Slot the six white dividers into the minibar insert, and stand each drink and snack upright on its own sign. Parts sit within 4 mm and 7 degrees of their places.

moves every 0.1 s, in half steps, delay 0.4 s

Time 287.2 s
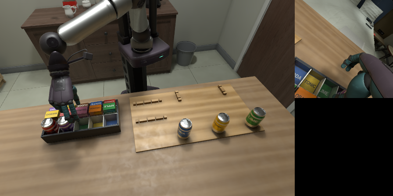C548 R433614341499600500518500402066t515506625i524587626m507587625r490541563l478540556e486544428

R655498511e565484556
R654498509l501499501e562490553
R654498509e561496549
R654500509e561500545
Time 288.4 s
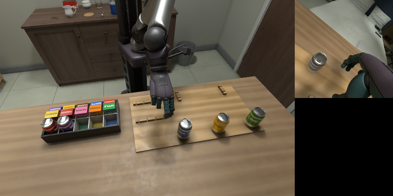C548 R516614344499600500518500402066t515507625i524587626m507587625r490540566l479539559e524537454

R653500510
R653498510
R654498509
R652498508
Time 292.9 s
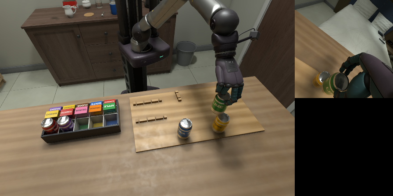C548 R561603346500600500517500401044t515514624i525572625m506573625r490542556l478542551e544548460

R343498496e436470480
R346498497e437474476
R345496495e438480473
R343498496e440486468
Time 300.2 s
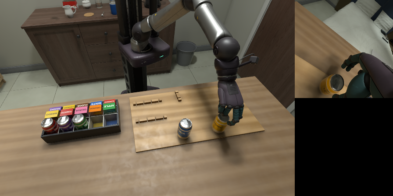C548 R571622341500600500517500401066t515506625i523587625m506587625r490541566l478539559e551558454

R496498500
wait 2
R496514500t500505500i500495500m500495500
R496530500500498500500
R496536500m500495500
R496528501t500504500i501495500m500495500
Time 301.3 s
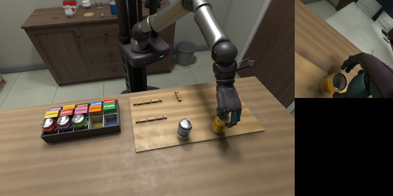C548 R571627341500600500518500402056t515511625i523582625m506582625r490541566l478539559e551559454

Rt500503500i500498500m500498500
R498500501t500513498i499495499m500495498r500500498l501500499
Rt501523496i499492498m500492497r500500497l501500497
Rt502524495i499490498m500490497
Rt502525495i499487498m500488497r500500497l501500497
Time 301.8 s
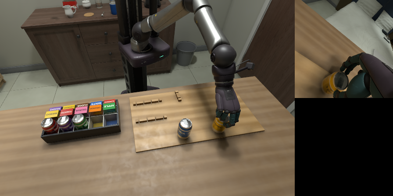C548 R571629341500600500518500402047t515514625i524576626m506576626r490541566l478539559e551559453

R498488501t502524495r500500497
R498470501l501501498
R496438500r500500497l500500498
R492402501e486478508
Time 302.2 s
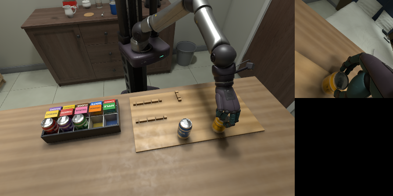C548 R571629341500600500518500402044t515516624i524575625m506575625r490541563l479539557e551559453

R475382501r500501497l500500498e477470507
R451380502
R415406502
R379446503r500501498l500501499
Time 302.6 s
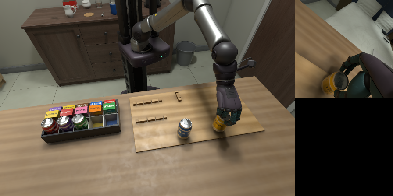C548 R571625341500600500518500402044t515516624i524575626m506574625r490540560l479540554e550558454

R353478503
R342494503e440452500
R340498504e440458496
R341500505e438462490
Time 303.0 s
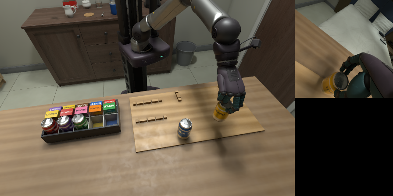C548 R564605341500600500518500402044t515516624i524574626m506574625r490541558l479540552e545551455

R341498505e435466487
R341498505e434470481
R338498504e435476478
R340498504e438482473
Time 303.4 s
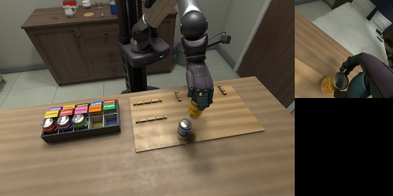C548 R537603341500600500518500402044t515516624i524574626m506574625r490542556l478541551e534542456

R340498504e438488469
R341498505t503525495r500501499l500501499e438492464
R341498505e441498459
R343496505e440504453
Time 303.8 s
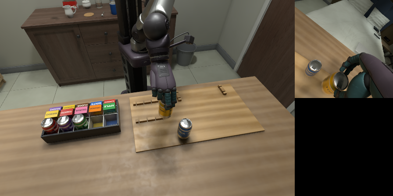C548 R509603342500600500518500402044t515516624i524574626m506574625r490542556l478541551e522536453

R342498503e439510449
R342502503e433516445
R349516504e435522444
R367532506498500501500e437526445
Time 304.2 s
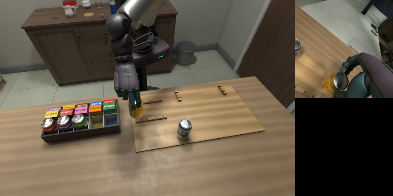C548 R481603343500600500518500402044t516516624i524575626m506574625r490543556l478542551e511535447

R401546505
R441550504
R473540502
hold
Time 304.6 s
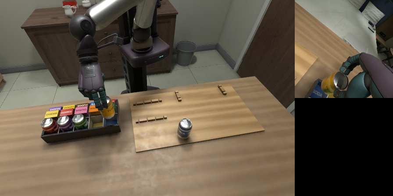C548 R454604344500600501518501402043t516516624i524575626m506574625r490543555l478542550e500537438

hold
hold
hold
hold
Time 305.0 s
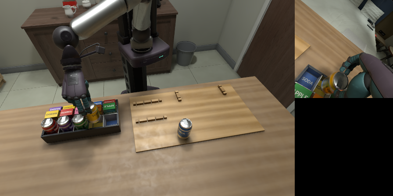C548 R440612344500600500518500402043t516516624i524575626m506574625r490543555l478542550e493541431

hold
R503498503
hold
hold
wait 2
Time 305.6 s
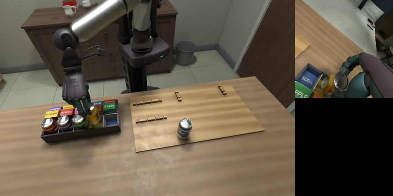C548 R440613344500600500518500402043t516516624i524575626m506574625r490543555l478542550e492541431

R500512504499500498500
R497528503
R497552503501500497500
R499562503
R501562504
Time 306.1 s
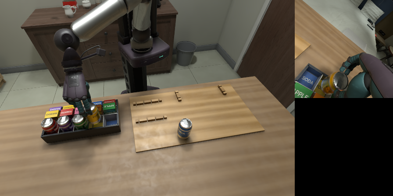C548 R441614344500600500518500402043t516516624i524575626m506574625r490543555l478542550e493541431

R499550503
R501532502e501512487
R499518503
hold
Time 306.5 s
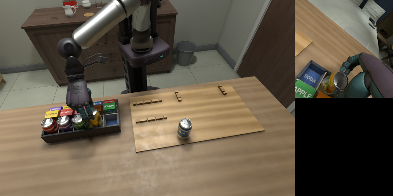C548 R440623344501600501518500402043t516516624i524575626m506574625r490543555l478542550e491542429

hold
R501500502
hold
hold
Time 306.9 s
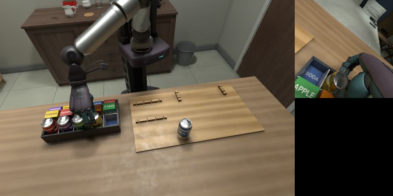C548 R440629344501600500518500402044t516516624i524575626m506574625r490543555l478542550e491544427

Rt500512498i499494499m500495499
R499496503t499500500i500499500m500499500
R499482503t500498500i500502500m500502500
R503464501t500497500i500504500m500504500
R522444500t500491500i500512500m500511500r500499502l500499501
R549436498t500492500m500511500r500498506l501498505
R586448494t499495500r500499505l500499504
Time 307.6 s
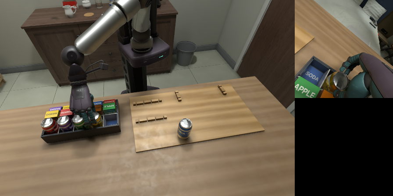C548 R440629344501600500518500402045t516515624i524575626m506574625r490543555l478542550e491544427

R617466490r500499503l501498504e564480541
R637486488i499500500r500499505l501499504e572484540
R644494488l501499504e571490538
R643498490t500501500r500500504
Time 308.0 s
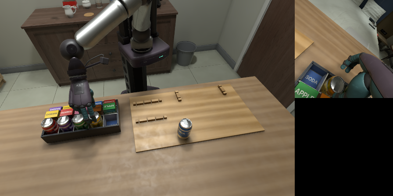C548 R444621344501600500518500402063t516507625i524585626m507584626r490541558l478541552e493542430

R642498489
R642498489l500500501
R644498488e567510527
R644500488501500502500
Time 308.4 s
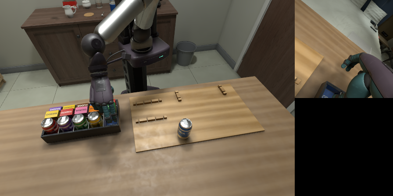C548 R466617341501600500518500402066t515506625i524587626m507587625r490540564l479539558e505539437

R644500488
R641500487
R639502487
R627508490
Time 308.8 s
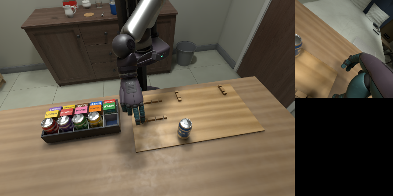C548 R491617339501600500518500402066t515507624i523587626m507587625r490540566l479539559e515538443

R613516492e558536505
R577524493
R546528497
R519520499
